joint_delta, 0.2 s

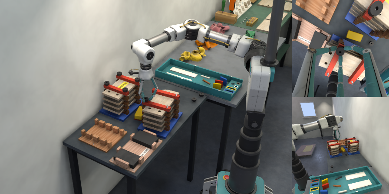R joints 102 16 -102 67 -78 86 -21, 610 18 193, 0 0 -100, -32 -95 0, 29, tips 0 -21 200, 18 10 200, -18 11 200. Torso joints 356. Base. Camera 227 1748 1437, 18 -80 -57, -98 -22 0

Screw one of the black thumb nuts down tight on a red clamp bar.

R504500493500506496692484t500506497i491495496m509494495 B500500500
